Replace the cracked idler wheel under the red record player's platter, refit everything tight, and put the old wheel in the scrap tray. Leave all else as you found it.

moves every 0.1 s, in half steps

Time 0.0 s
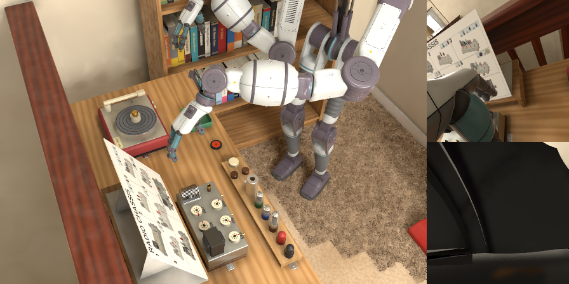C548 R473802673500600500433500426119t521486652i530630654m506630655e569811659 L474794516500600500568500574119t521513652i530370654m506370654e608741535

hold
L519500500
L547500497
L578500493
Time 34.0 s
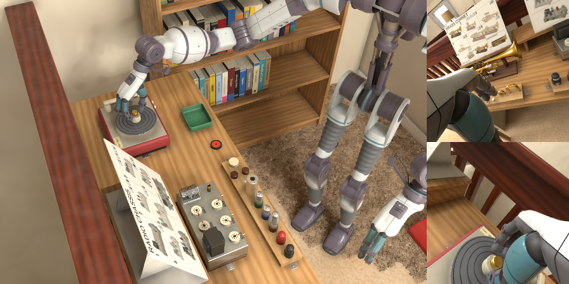C548 R422813572502600499418501443034t522531654i534585654m509585654e527789656 L614794425500600500568500574119t521514652i530370654m506370654e746719451

R501500498501604503500
R501500496501606503500
R501500498503608503500
R501500498504608501500
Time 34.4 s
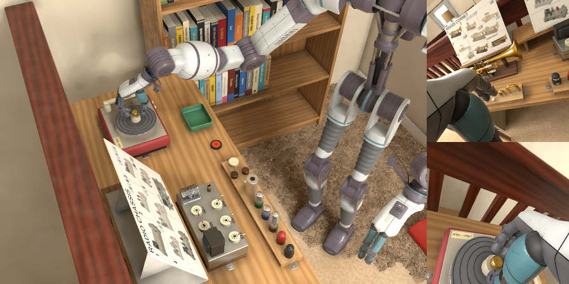C548 R423813572501600498401501515034t522531654i534585654m509585654e533798637 L614794425500600500568500574119t521514652i530370654m506370654e746719451

R501498498504608501500
R501498498504606499500e479484375
R501500498504606499500
R501498498506584500500
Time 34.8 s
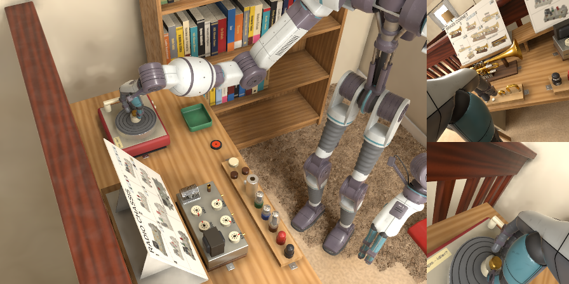C548 R422813573500600497439502579034t522531654i534585654m509585654e530796611 L614794424500600500568500574119t521514652i530370654m506370654e746719451

R501500496506544500500
hold
R502500501
hold
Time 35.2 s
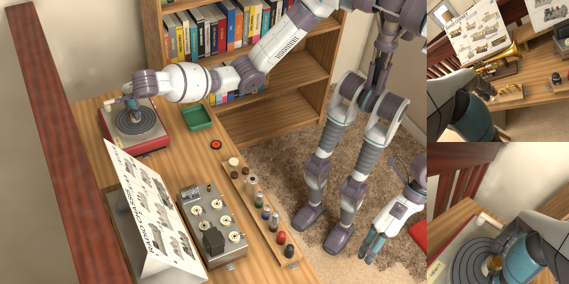C548 R423813572500600500456500590034t522531654i534585654m509585654e528794604 L614794425500600500568500574119t521514652i530370654m506370654e746719451

hold
Rt500503499i500499500m500499500
Rt500506499i500496500m500495500
Rt500505500
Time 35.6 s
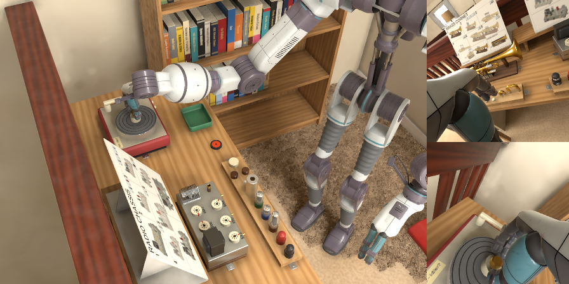C548 R423813572500600500456500590030t522534653i534584654m509583654e528794604 L614794424500600500568500574119t521514652i530370654m506370654e746719451

Ri499496500m500495500
Rt500502500i499496500m500495500
Rt500504500i500496500m500495500
Ri500496500m500495500
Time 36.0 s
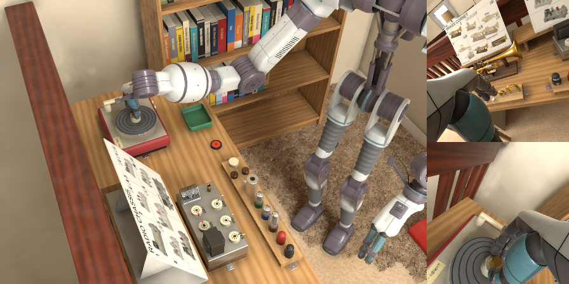C548 R423813572500600500456500590021t522537653i533579654m509576654e528794604 L614794425500600500568500574119t521514652i530370654m506370654e746719451

Rt500499500i500496500m500495500
Ri500496500m500499500
Rt500502499i500501500
Rt500509498i500499499m500497498
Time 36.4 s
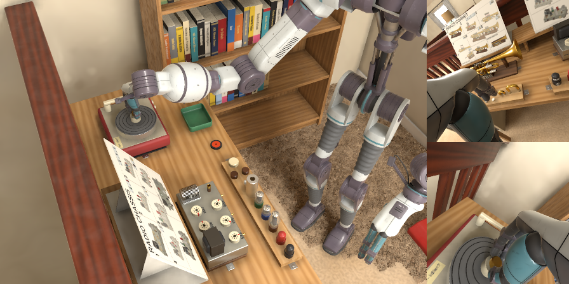C548 R423813572500600500456500590019t522536653i534576655m509574655e528794604 L614794425500600500568500574119t521514652i530370654m506370654e746719451

Rt501514497i499497499m499495498
R500500500500496500500t500508499i499498500m500497499
R499498502500478500500t500508498i499497499m500496498
R499500502500454500500t500509497i500496498m500495498
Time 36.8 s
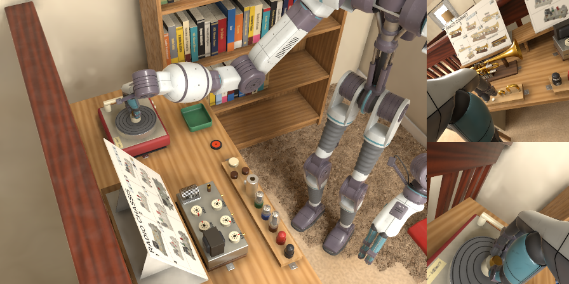C548 R423813572500600500450500587016t522539653i533576655m509574654e529795606 L614794424500600500568500574119t521514652i530370654m506370654e746719451

R497500501500426500500t500510497e516522590
R497500501498404499500t501512497i499495499m499495498
R499500502498394499500t501513497m499494498
R500500500498392499500t502515496i499495499m500493497e510500628
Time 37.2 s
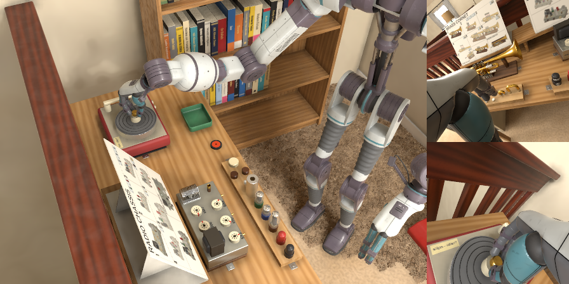C548 R423813572501600501409500541015t522539653i533575654m508573654e532798627 L614794425500600500568500574119t521514652i530370654m506370654e746719451

R498500499498392499500i499494498
R498500499496392499500t501514496
R498500499496392499500
R498500499496392499500
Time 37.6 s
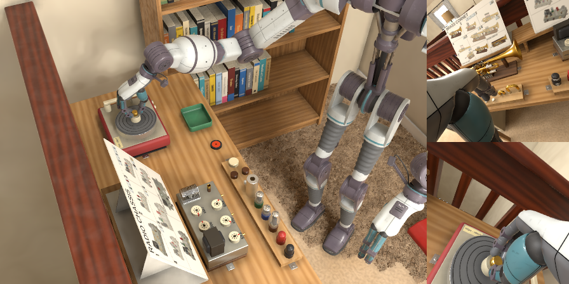C548 R423813572500600502406501465014t522540653i533575654m509573654e529793650 L614793425500600500568500574119t521514652i530370654m506370654e746719451

R498500499496396499500
R499500497497400497500e456444536
R499500497497402497500
R499500497497402497500e447450482
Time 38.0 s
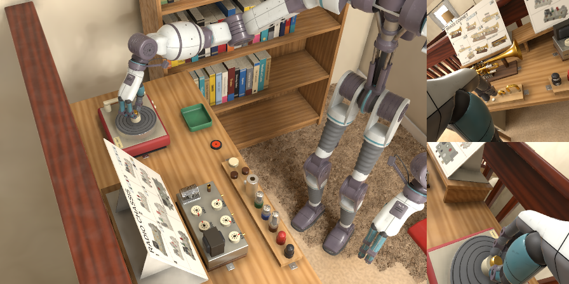C548 R422812572499600502454501411015t521539653i533575654m509573654e520781659 L614793425500600500568500574119t521514652i530370654m506370654e746719451

R501500498497398497500
R501500498499396496500
R501498498499394496500
R500498500501396496500
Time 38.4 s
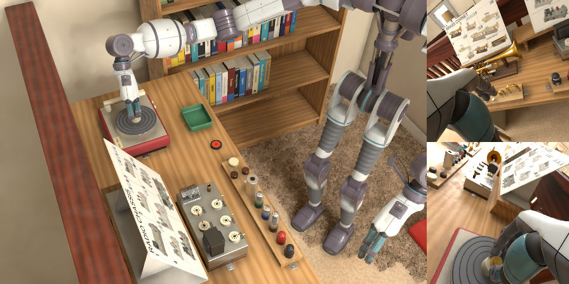C548 R422812572499600500527500404014t521539653i533575654m509573654e507769649 L614794425500600500568500574119t521514652i530370654m506370654e746719451

R500498500501396496500
R500496500503398497500
R500496500503416497500
R500494500503454499500
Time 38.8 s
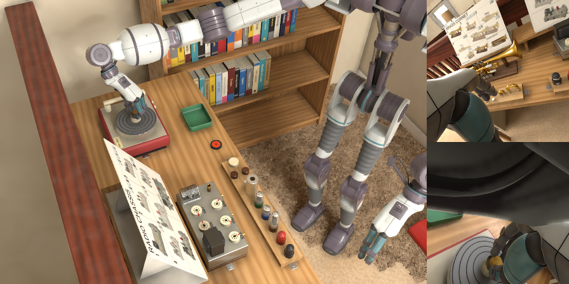C548 R422812571500600499582499443014t522539653i533575654m509573654e496756629 L614794424501600500568500574119t521514652i530370654m506370654e746719451

hold
hold
hold
Rt501508498i500497499m500496499
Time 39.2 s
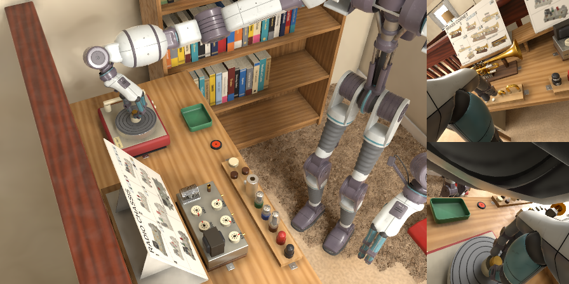C548 R422812571500600499586499448015t522540653i533575654m509573654e495755627 L614793425500600500568500574119t521514652i530370654m506370654e746719451

R502498501t500501500i500499500m500499500
R502498501500506500500t500499500i500501500m500500499e497496514
R501498503500512500500m500501500e500498525
R501498503500530500500t500500499i500501500m500501500
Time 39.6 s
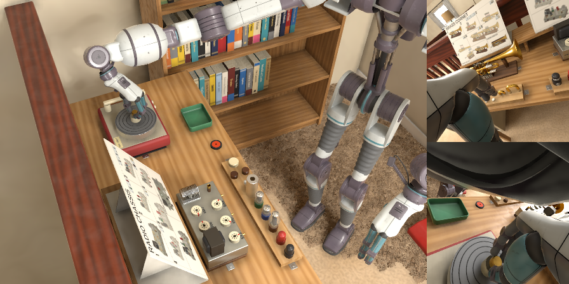C548 R422812571500600500583500445018t522537653i534576654m509575654e495754630 L614794424500600500568500574119t521514652i530370654m506370654e746719451

R499500502500548500500t500499500i500501500m500501500
R500502500500572500500t500496500i500505500m500504499
R500504500497590501500t500493500i500508500m500510499
R501502503497600501500t500495500m500509500
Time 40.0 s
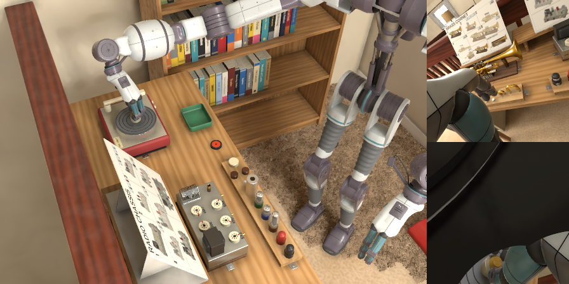C548 R422812571500600501549501413027t521534653i534581654m509580654e501762644 L614794424500600500568500574119t521514652i530370654m506370654e746719451

R501500503497602503500
R502498501495602503500e564550591
R503500497495602503500e578580543
R501502498497600503500e582592508
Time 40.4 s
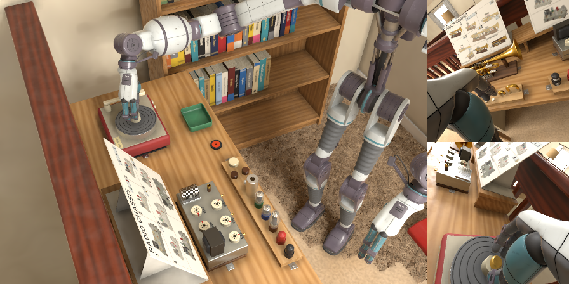C548 R422812572501600501478501402034t521531653i534585654m509585654e514774660 L614794425500600500568500574119t521514652i530370654m506370654e746719451

R500502500497600503500
R500500500499600504500e557560494
R500500500499600504500
R500498500501602504500
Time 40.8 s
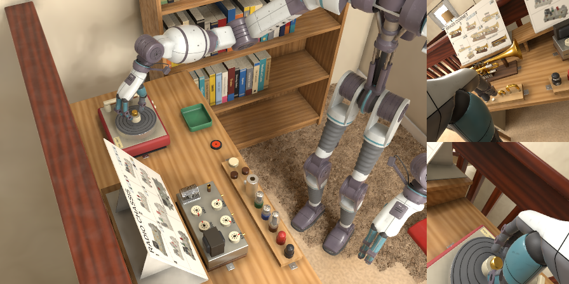C548 R422812572501600499419501441034t521531653i534585654m509586654e526788657 L614794425500600500568500574119t521514652i530370654m506370654e746719451

R500500500501604503500
R501500498501606503500
R501500498503608503500m500499500
R501500498504608501500
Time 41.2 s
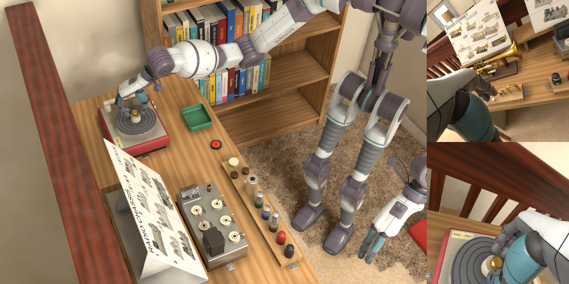C548 R422813572501600498401501513034t521531653i534585654m509585654e531797639 L614794425500600500568500574119t521514652i530370654m506370654e746719451

R501500498504608501500
R501500498504606501500
R501500498504606499500
R501498498504588499500e473468398
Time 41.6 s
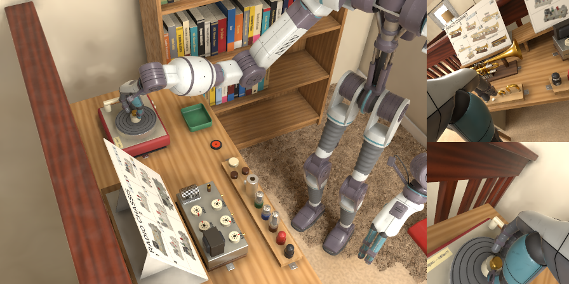C548 R422813572500600497430502572034t521531653i534585654m509585654e529796612 L614794425500600500568500574119t521514652i530370654m506370654e746719451

R501498496506548500500
hold
hold
hold
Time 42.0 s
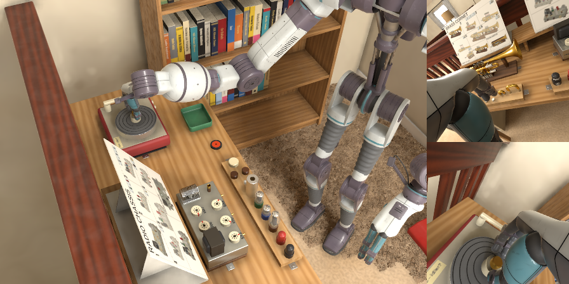C548 R422813572500600500455500589034t521531653i534585654m509585654e527793606 L614794425500600500568500574119t521514652i530370654m506370654e746719451

R500500500500500500500
Rt500501500m500499500
Rt500505500i500496500m500496500
hold
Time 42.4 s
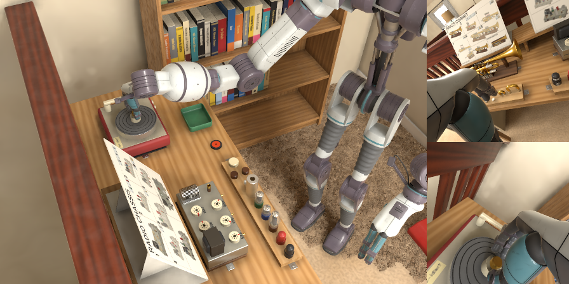C548 R422813572500600500455500589031t522533653i534584654m509583654e527793606 L614794424500600500568500574119t521514652i530370654m506370654e746719451

Rt500504500i500496500m500496500
Rt500504500i500496500m500496500
Rt500504500i500496500m500496500
Rt500501500i500496500m500496500
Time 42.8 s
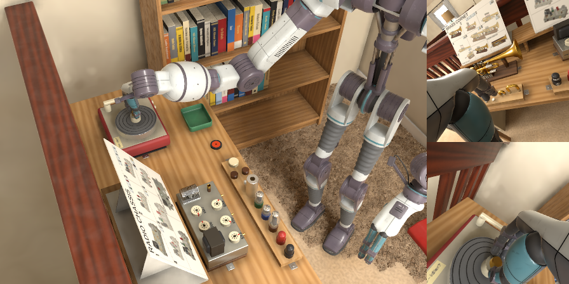C548 R422813572500600500455500589021t522537653i534578654m509578654e527793606 L614794425500600500568500574119t521514652i530370654m506370654e746719451

Rt500499500i500496500m500496500
Ri500496500m500496500
Rt500499500i500496500m500501500
Rt500504500i499500500m500499500
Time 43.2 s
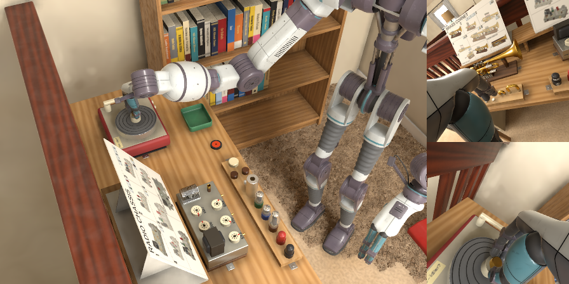C548 R422813572500600500455500589019t521536653i534574655m509575654e527793606 L614794425500600500568500574119t521514652i530370654m506370654e746719451

Rt501509498i499498499m500497499
R500500500500498500500t501510498
R500500500500480500500t501510497i500496498m499496498
R500500500500458500500m499495498
